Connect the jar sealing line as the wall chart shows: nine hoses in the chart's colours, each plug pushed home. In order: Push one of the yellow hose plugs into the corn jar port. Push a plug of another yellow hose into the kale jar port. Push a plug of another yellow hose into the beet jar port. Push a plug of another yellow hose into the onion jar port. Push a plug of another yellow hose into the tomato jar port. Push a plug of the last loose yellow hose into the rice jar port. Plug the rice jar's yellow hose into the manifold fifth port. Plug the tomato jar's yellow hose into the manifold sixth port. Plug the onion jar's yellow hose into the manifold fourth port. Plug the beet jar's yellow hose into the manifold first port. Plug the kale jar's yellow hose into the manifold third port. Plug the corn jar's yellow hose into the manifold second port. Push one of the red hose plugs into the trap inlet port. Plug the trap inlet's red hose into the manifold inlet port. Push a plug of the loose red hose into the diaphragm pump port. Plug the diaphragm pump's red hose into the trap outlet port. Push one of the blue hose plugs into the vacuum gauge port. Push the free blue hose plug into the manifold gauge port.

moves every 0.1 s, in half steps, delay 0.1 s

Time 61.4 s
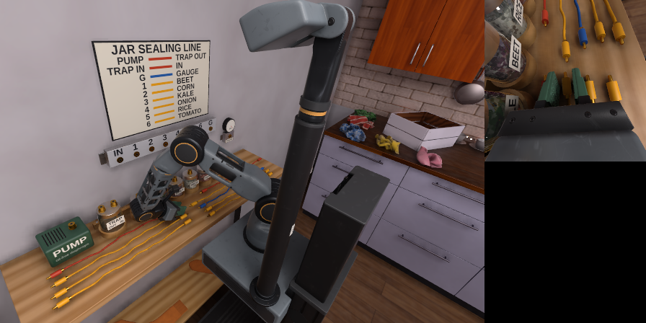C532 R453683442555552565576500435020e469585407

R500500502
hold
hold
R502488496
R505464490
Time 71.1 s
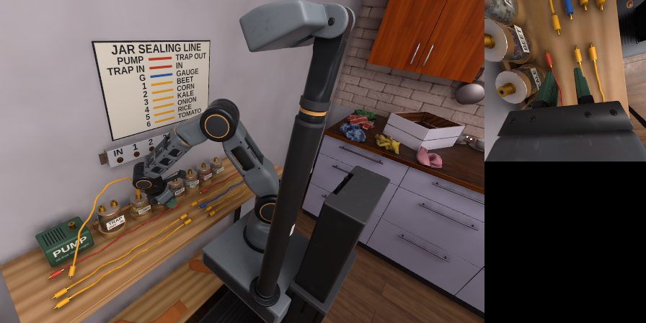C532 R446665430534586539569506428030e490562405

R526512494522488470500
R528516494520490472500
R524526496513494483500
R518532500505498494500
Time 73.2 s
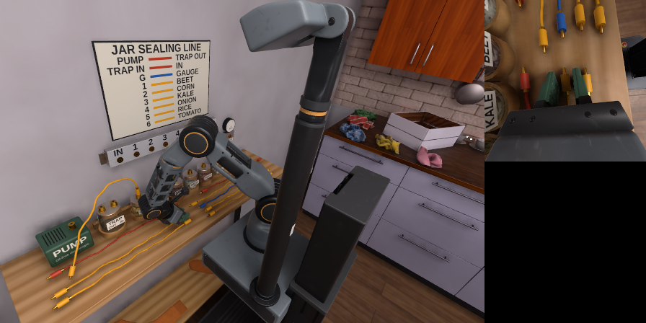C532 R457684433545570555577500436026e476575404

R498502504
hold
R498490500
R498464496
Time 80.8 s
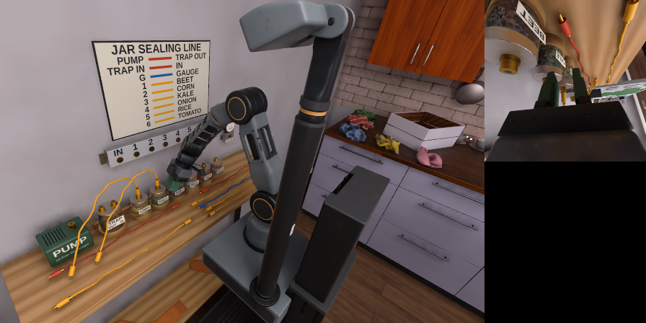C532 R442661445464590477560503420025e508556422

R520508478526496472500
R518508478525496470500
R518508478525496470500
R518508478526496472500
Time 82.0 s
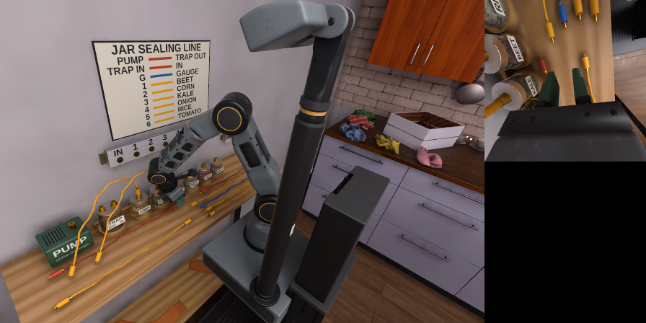C532 R454665431527591533571504430025e499557407

R518506478526494472500
R518510476524494472500
R522514472524496472500
R522524474518498478500
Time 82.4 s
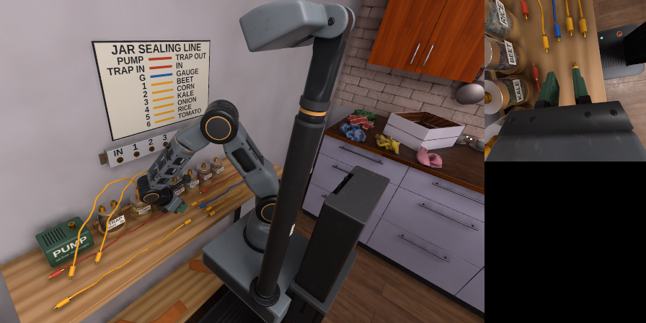C532 R458667426543576550575502434025e491562402

R517532485
R510528495
hold
hold
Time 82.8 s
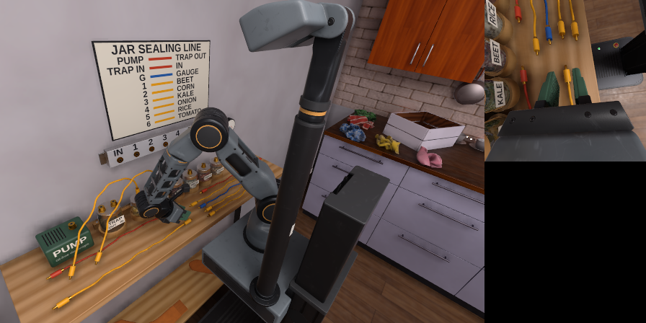C532 R461672423547569554575500434025e484567398

R500502500
R505518506
R507534511498498500500
R509544515498496500500
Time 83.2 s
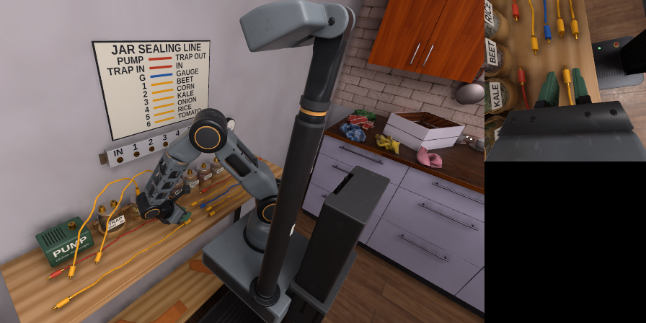C532 R461675424547570554575500434025e483568399

R509546513
R507538509500498502500
R505528506
hold
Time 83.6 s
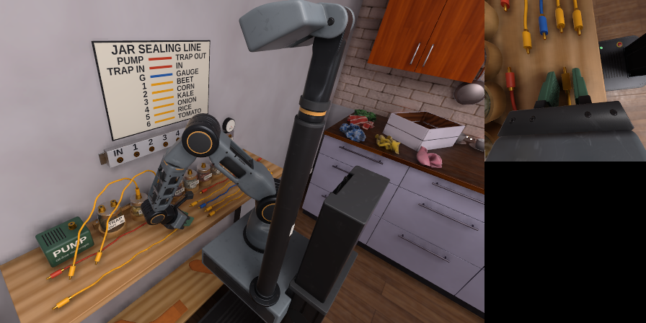C532 R463683427546570555577500436025e479572400

R500504502
hold
hold
R500502502500500500474
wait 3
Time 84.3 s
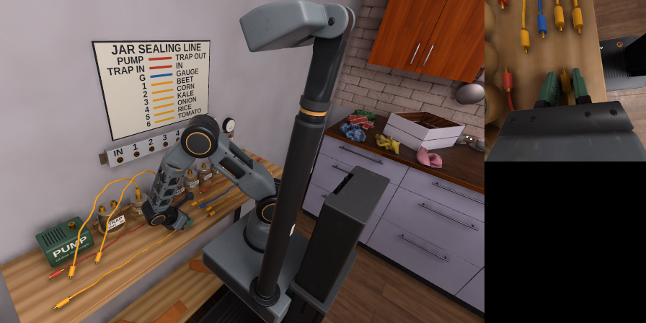C532 R463684427546570554577500436026e478573400

hold
hold
R500490502
R502466504500500502500
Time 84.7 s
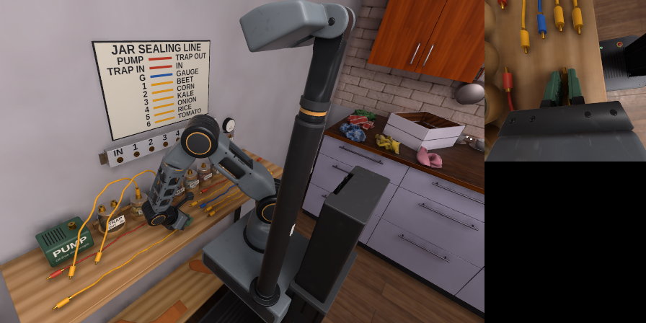C532 R463684427546570554577500436013e478573400

R509448511495502508500
R520448524483504517500
R525458532476504524500
R525468530474504526500
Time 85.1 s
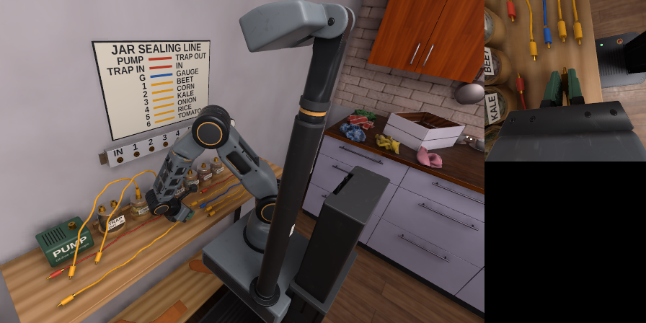C532 R465675429542576550576502435013e487564403

R518476527476506526500
R513478529476506528500
R505476534474504528500
R499476534474504528500
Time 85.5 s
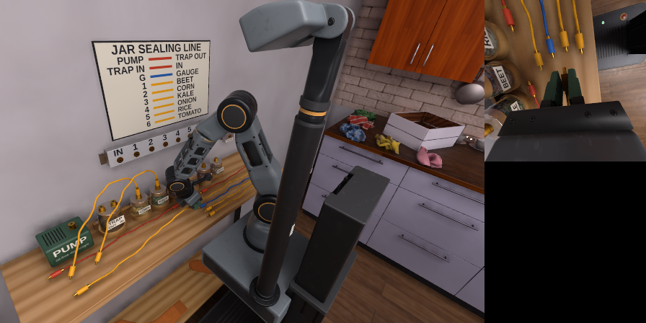C532 R469670436526591533572504431013e504555408

R491478533474506528500
R487480533474506528500
R483480534474504528500
R477480534474504528500
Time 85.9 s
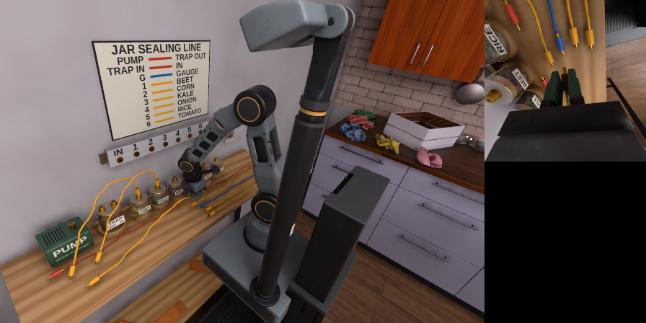C532 R468665443506599513568505427013e514551411

R475480532474504528500
R473482532474504528500
R471482533474504528500
R469482533475504530500
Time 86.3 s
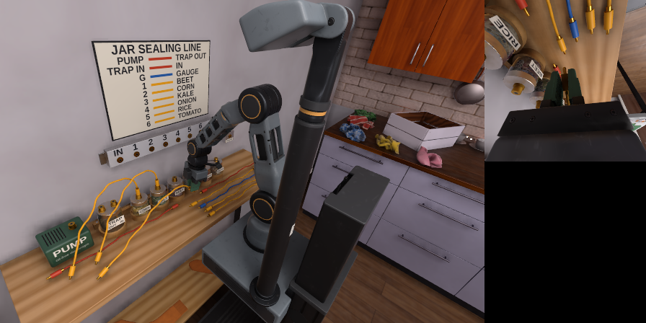C532 R463661450486599494565505424013e517551416

R469480531475504530500
R468480529473506530500
R468482529472506528500
R469482531474504528500
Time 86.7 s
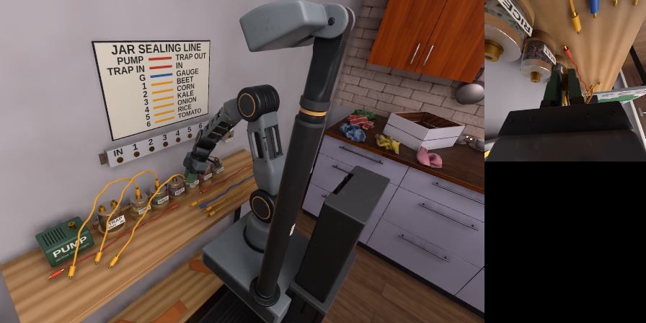C532 R456657456464590476561503421013e516553423

R465482533476504528500
R459480538476504526500
R459488534482504520500
R462500519491502511500
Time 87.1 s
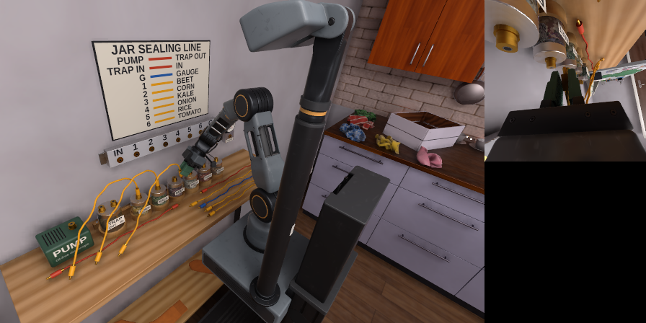C532 R448653464446575462557500418013e513558432

R472506506
hold
hold
R500500498
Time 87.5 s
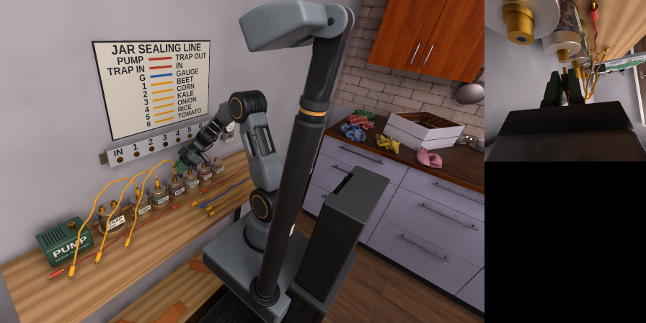C532 R442653466442571460557500418013e510561436

hold
hold
hold
R498504498
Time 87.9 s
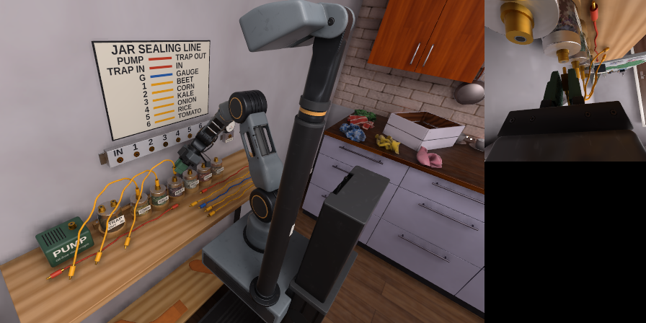C532 R442653466442571460557500418013e509561436

R494506497
R494508497
R498510498
R500512500
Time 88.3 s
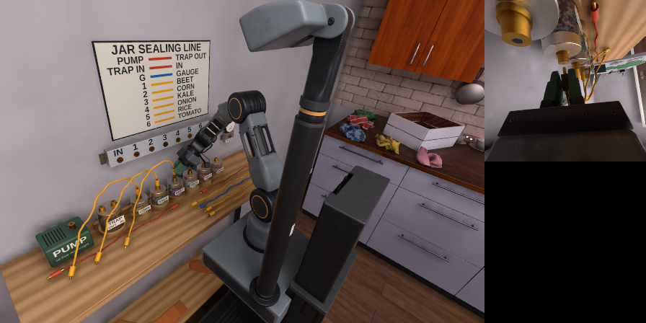C532 R441654466442571460557500418013e509562436

R500512500
R500510500
R502510500
R500510500
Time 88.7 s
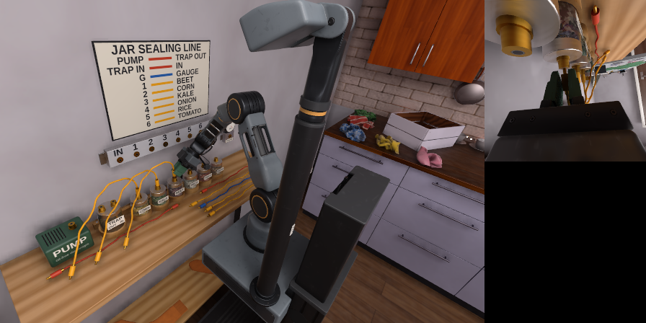C532 R441656466442571460557500418013e508563437

R500510500500500500500
R500510500
R500510500
R500512500
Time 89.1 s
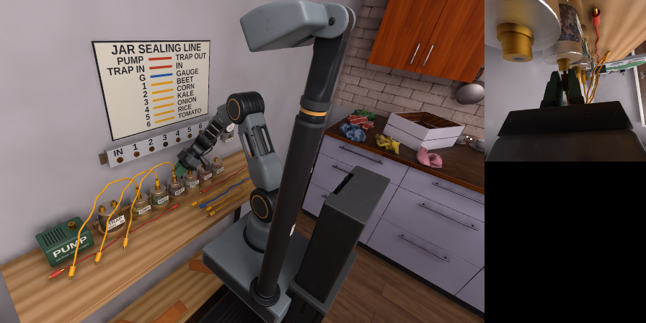C532 R441657466441570460557500418013e508563438

R500514500
R500516500
R500520500
R500524500
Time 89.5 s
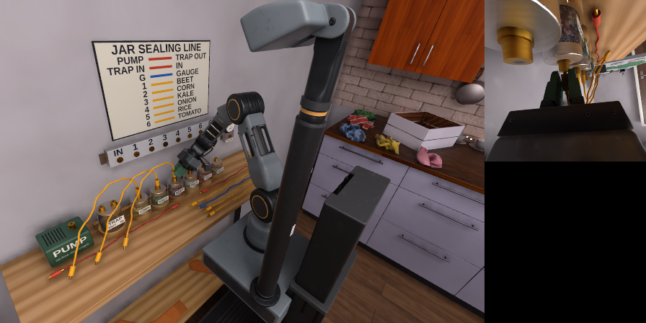C532 R441658466441570460557501418013e508563438

R500524498
R500526498
R498502502500500498500
R498502500502500496500
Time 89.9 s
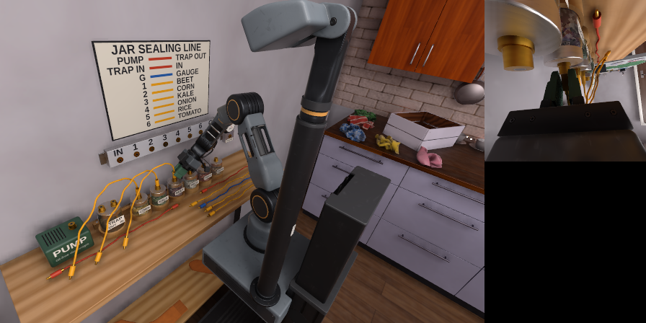C532 R441659466440569459557501418013e507564439

hold
hold
hold
hold
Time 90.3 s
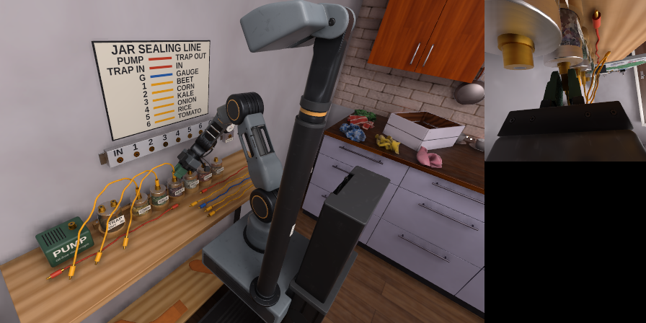C532 R441659466441570460557500418013e507564438

hold
hold
R500502500502500498513
hold
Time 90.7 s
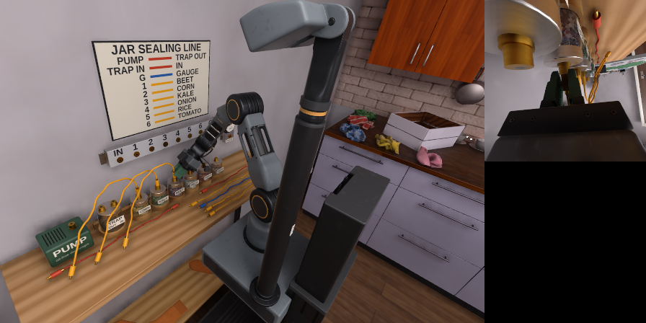C532 R441659466441570460557500418013e507564438

hold
hold
hold
hold
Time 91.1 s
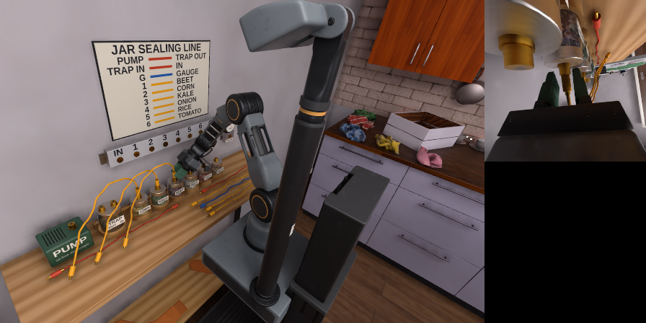C532 R441659466442571460557500418026e507564438

R512498505
R533494515
R548490516494506497500
R549490504485514489500
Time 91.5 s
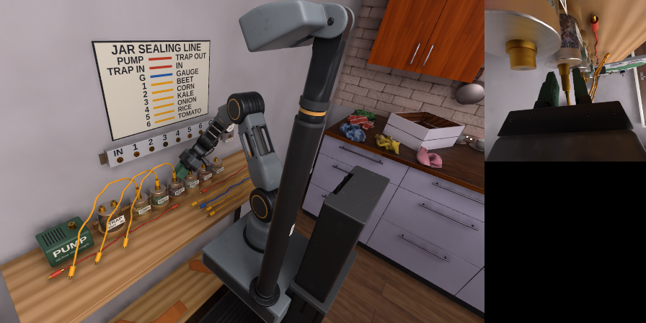C532 R444658467442571460557500418026e509563438

R540494493479520486500
R527496490477522484500
R519498492477524484500
R515498491475524484500
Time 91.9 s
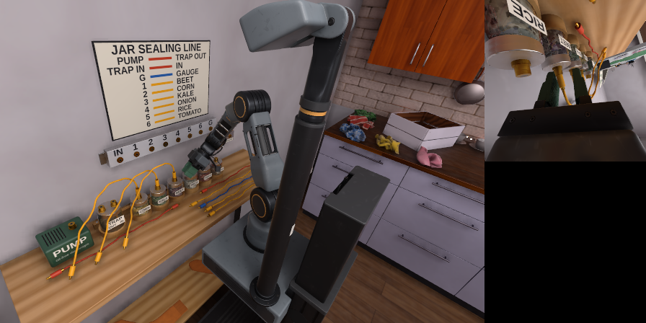C532 R453657467443570458544484412026e513561437

R513498489475524484500
R513498491475522484500
R515498491474522482500
R515498491474524482500
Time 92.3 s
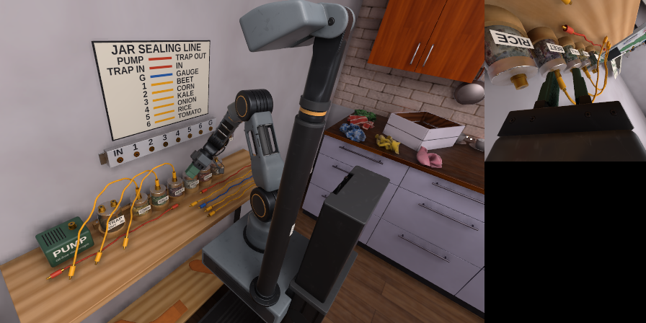C532 R456656464443569455525463411026e514560437

R513498489477524484500
R513500489477522484500
R513500489474522482500
R513498489474522482500
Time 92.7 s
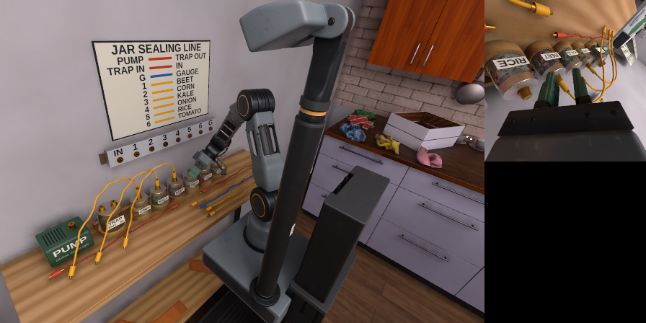C532 R459656462444568453504445417026e516559436

R513498489476522482500
R513498489476524482500
R513498489476524482500
R513498489476522482500
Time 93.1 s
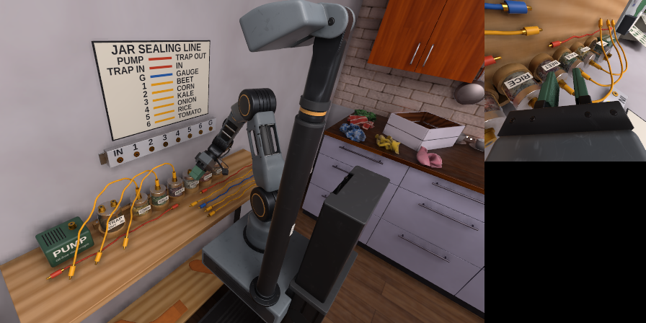C532 R462655460445567450481431430026e517559436

R513500489476522482500
R513500489474522482500
R513498487474522482500
R513498487476522482500
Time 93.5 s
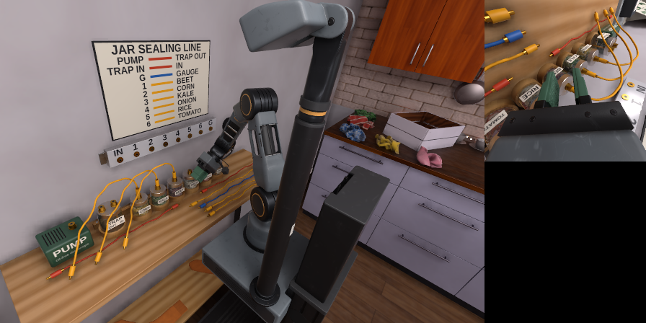C532 R465655457445565447461424448026e518558435

R513500489476522482500
R513500489476522480500
R513500489476520480500
R513500489476520480500
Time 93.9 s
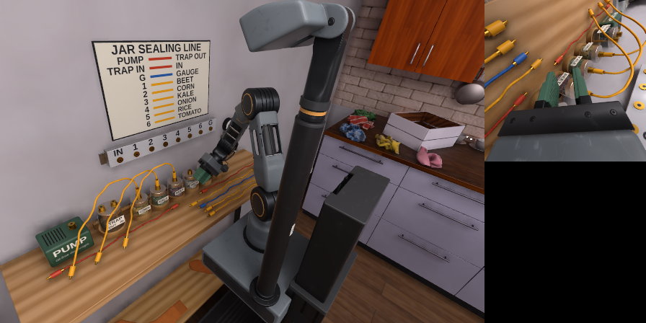C532 R467655455445563445443424470026e519558435

R513502489476522480500
R511504487476522480500
R511506487474522480500
R511508491474522482500
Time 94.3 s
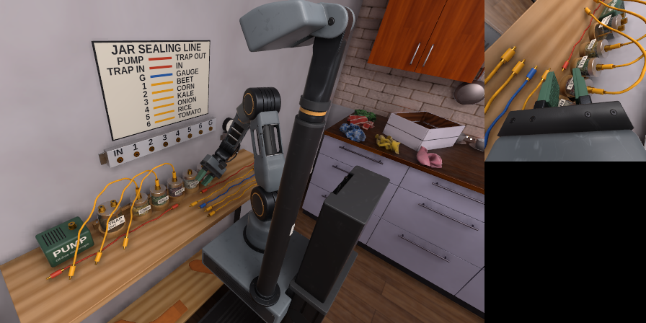C532 R470655452445561443429430494026e520557435

R507510493476520482500
R502512496476520480500
R496514500476520478500
R494514505476520478500
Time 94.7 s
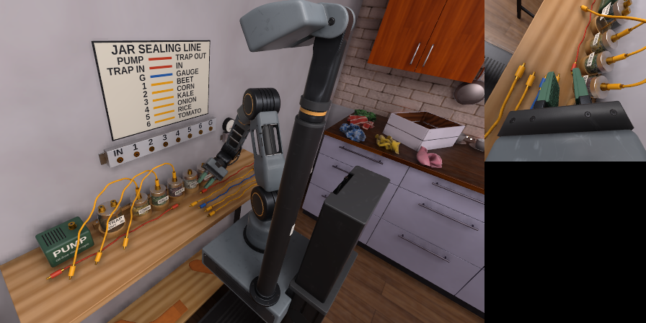C532 R472657450445558440420442518026e520558437

R493514507476520480500
R491512507476520480500
R491512507476520480500
R490512505476520478500
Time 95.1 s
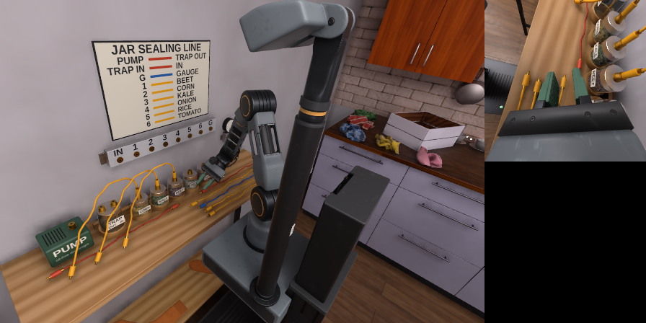C532 R470660452445556438417461539026e518561441

R491512507476520478500
R491514507476520478500
R489518507476520480500
R487524507476520480500
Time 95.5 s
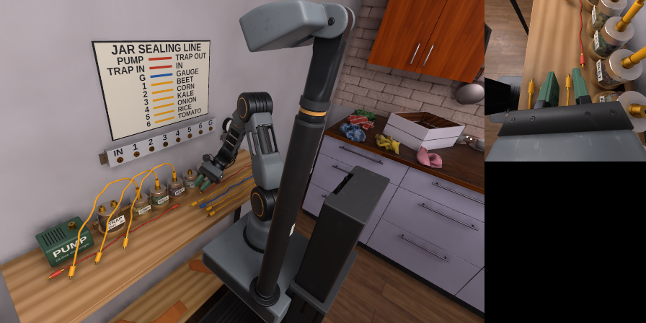C532 R468663453444554437419484557026e516564444

R484532503483514483500
R486538499491508493500
R490532495
hold
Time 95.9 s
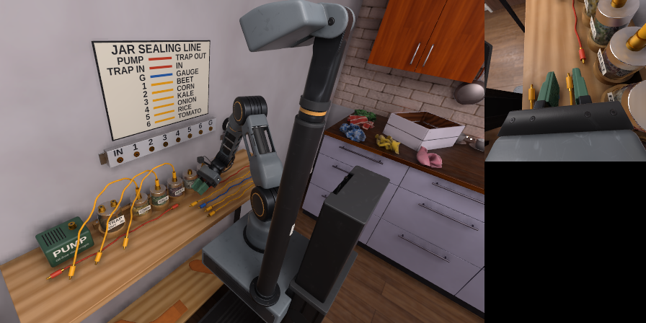C532 R465670453444552436425500566026e512570449

hold
hold
hold
R496518498502500498504
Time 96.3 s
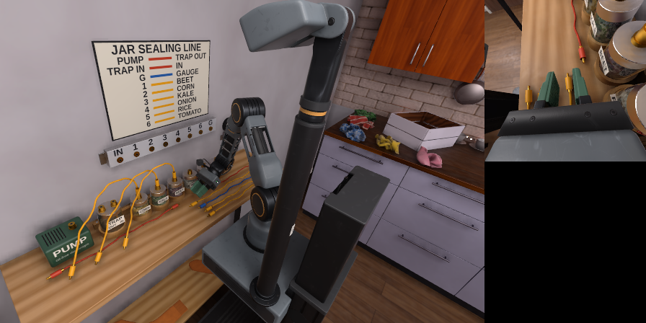C532 R464672453443551436425500566026e511571450

R490536495
R485546491502500498500
R485548491
R489538491
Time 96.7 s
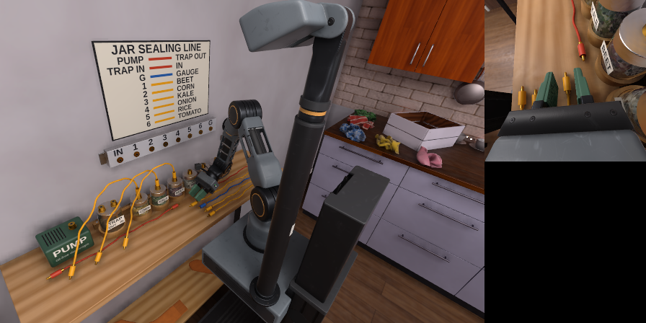C532 R462678452444553436425500566030e508575452

R494526495
R498514496
hold
hold
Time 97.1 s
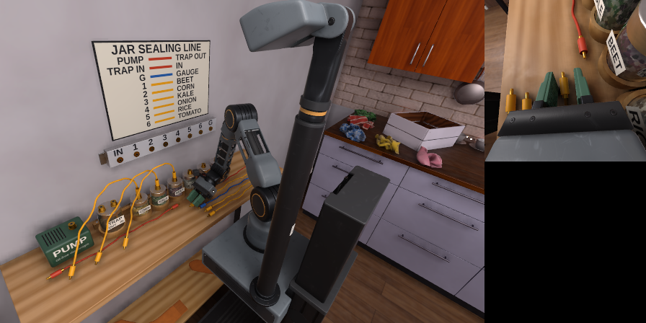C532 R461683451444553436425500566030e506579455

R500506498502502500470
hold
hold
hold
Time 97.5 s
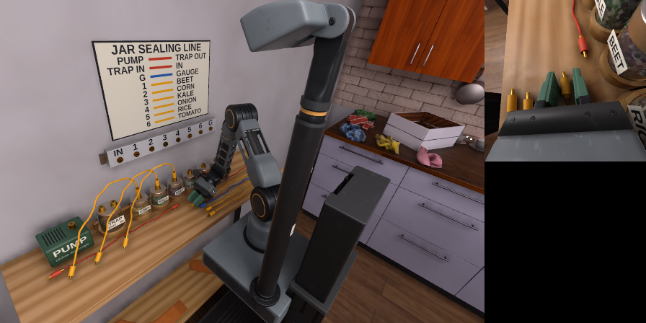C532 R462683450444553437425501567022e506578455

hold
hold
R497492506
R503470514502500500500
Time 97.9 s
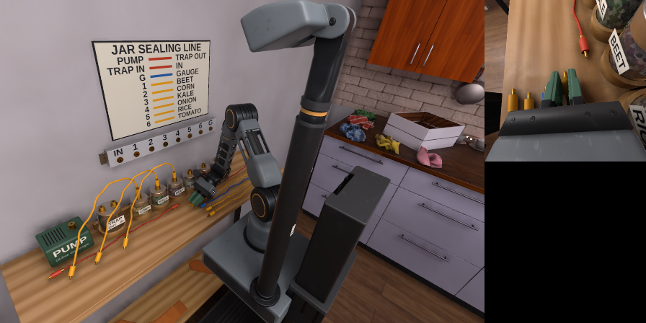C532 R462683451444553437426501567013e506578455

R518454521508498495500
R533452531519496488500
R535462537529496481500
R531474537532494479500
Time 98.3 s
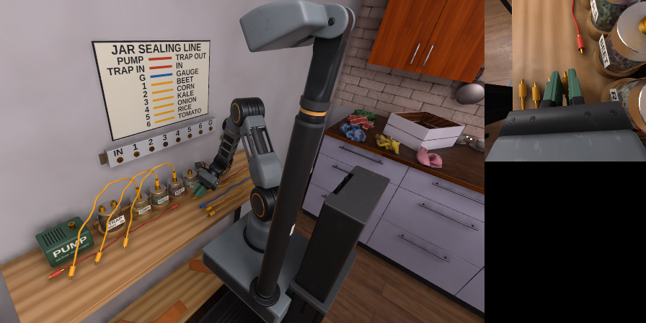C532 R466675456448562442424498565013e511571450

R529480536532494477500
R529482536532494477500
R529482536532494479500
R525482538532496479500
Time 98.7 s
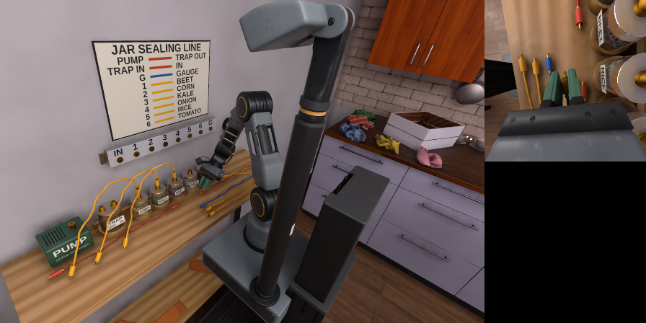C532 R472670464462582457421495561013e515562441

R522480542534496477500
R518480543534494477500
R516480543532494479500
R514480545532496479500
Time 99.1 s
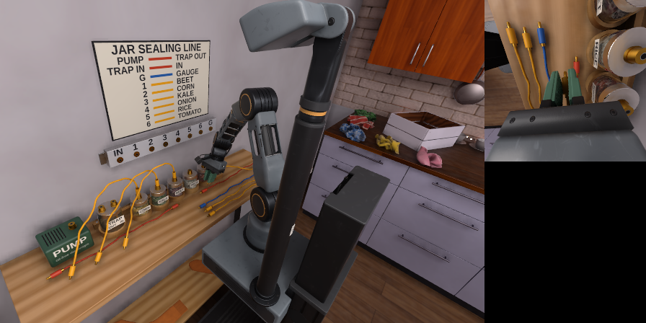C532 R477666473477595478418494557013e517558434

R510480547532496477500
R506480548532494477500
R504480548534494479500
R504482548534494479500
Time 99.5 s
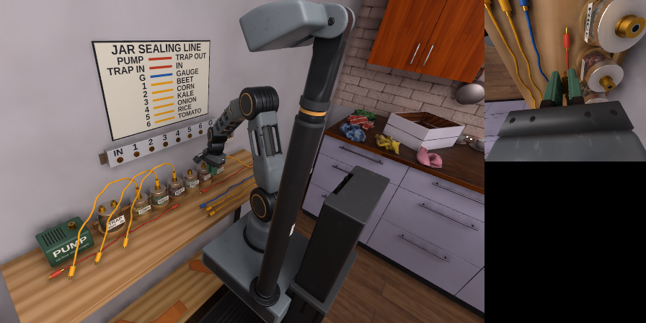C532 R479662483494600500415494552013e517556430

R502480548532496477500
R500480548532496477500
R500482548532494479500
R500482548532494479500
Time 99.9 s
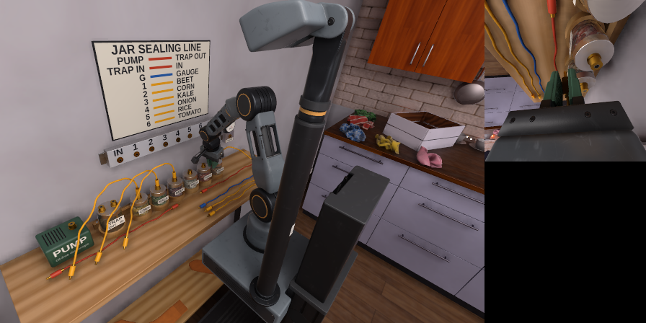C532 R479658493509596525412496547013e515556429

R500480552532496479500
R501480558530496479500
R503488558523496484500
R504500550
